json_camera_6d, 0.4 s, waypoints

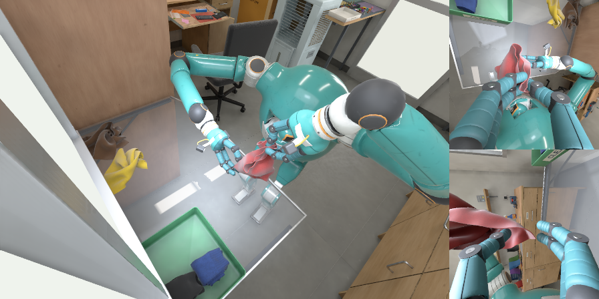R 42 57 708, 57 79 -23, -29 46 84, 42, tips 0 -30 145, 12 29 146, -12 29 146. L 116 -6 516, -43 25 87, -50 -86 0, 0, tips 0 7 146, 12 -3 147, -12 -3 148. Base. Camera 1574, 12 -61 -78
{"right": {"position": [0.042, 0.057, 0.708], "rotation": [-0.765, 0.414, -0.493, -0.292, 0.458, 0.840], "gripper": 0.042, "thumb": [0.000, -0.030, 0.145], "index": [0.012, 0.029, 0.146], "middle": [-0.012, 0.029, 0.146]}, "left": {"position": [0.116, -0.006, 0.516], "rotation": [-0.749, 0.433, -0.501, -0.502, -0.865, 0.003], "gripper": 0.000, "thumb": [0.000, 0.007, 0.146], "index": [0.012, -0.003, 0.147], "middle": [-0.012, -0.003, 0.148]}, "base": [0.000, 0.000, 0.000]}

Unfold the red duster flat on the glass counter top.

{"right": {"position": [0.044, 0.057, 0.706], "rotation": [-0.768, 0.409, -0.493, -0.228, 0.545, 0.807], "gripper": 0.042, "thumb": [0.000, -0.031, 0.145], "index": [0.012, 0.030, 0.146], "middle": [-0.012, 0.029, 0.146]}, "left": {"position": [0.116, -0.006, 0.515], "rotation": [-0.750, 0.432, -0.501, -0.501, -0.865, 0.003], "gripper": 0.000, "thumb": [0.000, -0.018, 0.132], "index": [0.012, 0.016, 0.137], "middle": [-0.012, 0.019, 0.136]}, "base": [0.000, 0.000, 0.000]}
